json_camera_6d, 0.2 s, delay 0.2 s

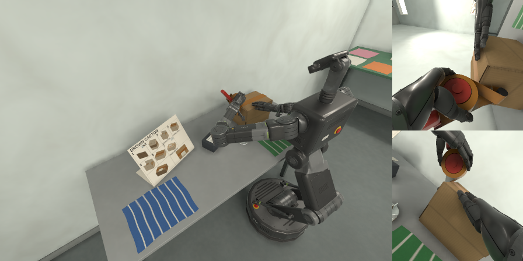R 509 -127 1479, -27 49 83, -69 -70 20, 29, tips 56 104 74, 28 143 97, 5 154 102, -17 145 97, -40 123 85. L 312 -216 1435, -8 -9 99, -74 68 0, 96, tips 19 9 123, 20 -111 120, 4 -109 125, -13 -106 122, -28 -106 101. Base. Camera 1876, -8 -74 -67
{"right": {"position": [0.509, -0.127, 1.479], "rotation": [-0.676, 0.518, -0.525, -0.687, -0.700, 0.196], "gripper": 0.029, "thumb": [0.056, 0.104, 0.074], "index": [0.028, 0.143, 0.097], "middle": [0.005, 0.154, 0.102], "ring": [-0.017, 0.145, 0.097], "little": [-0.040, 0.123, 0.085]}, "left": {"position": [0.312, -0.216, 1.435], "rotation": [0.673, 0.730, 0.120, -0.735, 0.678, 0.001], "gripper": 0.096, "thumb": [0.019, 0.009, 0.123], "index": [0.020, -0.111, 0.120], "middle": [0.004, -0.109, 0.125], "ring": [-0.013, -0.106, 0.122], "little": [-0.028, -0.106, 0.101]}, "base": [0.000, 0.000, 0.000]}

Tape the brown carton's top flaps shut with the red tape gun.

{"right": {"position": [0.509, -0.121, 1.482], "rotation": [-0.668, 0.522, -0.531, -0.703, -0.677, 0.219], "gripper": 0.026, "thumb": [0.056, 0.104, 0.074], "index": [0.028, 0.142, 0.098], "middle": [0.006, 0.148, 0.107], "ring": [-0.015, 0.141, 0.102], "little": [-0.040, 0.123, 0.085]}, "left": {"position": [0.290, -0.209, 1.426], "rotation": [0.716, 0.688, 0.120, -0.697, 0.714, 0.064], "gripper": 0.089, "thumb": [0.013, -0.016, 0.125], "index": [0.020, -0.087, 0.126], "middle": [0.006, -0.092, 0.127], "ring": [-0.011, -0.096, 0.124], "little": [-0.028, -0.106, 0.101]}, "base": [0.000, 0.000, 0.000]}
